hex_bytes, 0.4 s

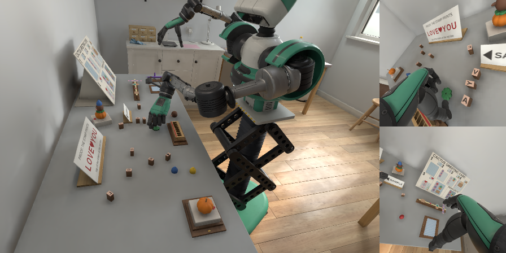R -76 244 1181, -1 100 0, -100 -1 -1, 96, tips 15 -12 123, 21 106 124, 4 106 125, -13 107 122, -28 104 102. L -100 532 816, 0 100 1, 35 -1 94, 28, tips 16 -17 107, 16 -77 108, 6 -44 74, -10 -40 66, -21 -39 60. Base. Camera 550, 6 54 84, 99 -10 0

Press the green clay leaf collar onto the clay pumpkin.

8008008008008008000008008008008008008008008008008008008008008008007FE80087B800800800B59800800800800800800800800800800800800800800800800800800
